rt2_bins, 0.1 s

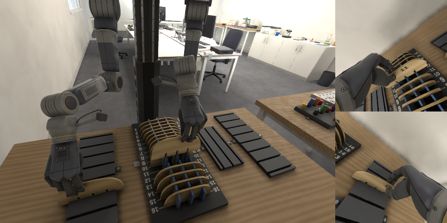R 576 -356 71, 6 0 -100, 100 -3 6, 14, tips 15 32 124, 24 61 126, 7 61 125, -10 40 66, -21 39 59. L 558 -22 157, 8 -6 -100, -100 4 -8, 1, tips 15 -38 124, 24 -54 125, 6 -53 126, -10 -42 56, -22 -42 51. Base. Camera 877 -217 517, -76 30 -58, 33 94 6

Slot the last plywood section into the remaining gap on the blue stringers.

0 128 128 128 128 128 128 218 128 128 128 128 128 128 128 128 128 128 128 128 128 128 128 128 128 120 128 128 128 255 128 128 128 128 128 128 128 128 128 128 128 128 128 128 128 128 128 128
